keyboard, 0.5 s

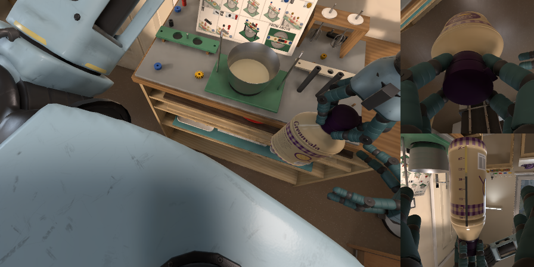R 334 420 70, -68 34 65, -70 0 -72, 112, tips 18 -66 131, 19 66 131, -19 66 131, -19 -66 131. L 250 317 146, -8 100 -5, 58 0 -82, 28, tips 18 22 130, 19 -22 130, -19 -17 130, -19 17 130. Base. Head 35 69. Camera 1478, 0 93 36, 100 0 0

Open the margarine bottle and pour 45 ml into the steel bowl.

R> w1 L> w1 x15 B 116 -1 -0.2
